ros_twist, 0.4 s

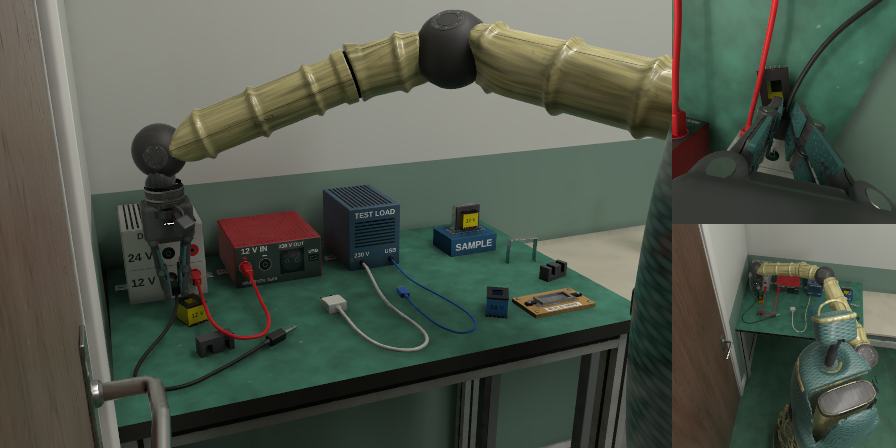R 922 76 59, 2 -2 -100, 47 88 -1, 15. Base. Camera 23 639 505, 64 -70 -32, -74 -68 -1

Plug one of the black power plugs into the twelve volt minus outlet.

twist: {linear: {x: 0.003, y: -0.002, z: -0.004}, angular: {x: 0.01, y: 0.01, z: 0.01}}
gripper: {position: 0.000}
cmd_vel: {linear: {x: 0.000, y: 0.000}, angular: {z: 0.000}}
